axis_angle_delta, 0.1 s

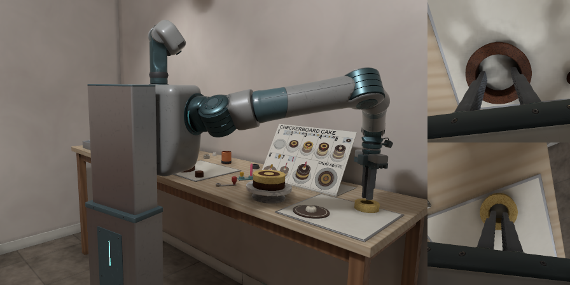R 539 -606 60, 0 0 -100, -64 -76 0, 12. L 604 354 27, 0 0 -100, -19 -98 0, 52. Base. Camera -852 -869 475, 81 57 -17, 57 -82 1

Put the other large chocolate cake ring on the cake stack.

right position: 0.0 0.0 0.0
left position: 0.0 0.0 0.0; gripper: 6.8
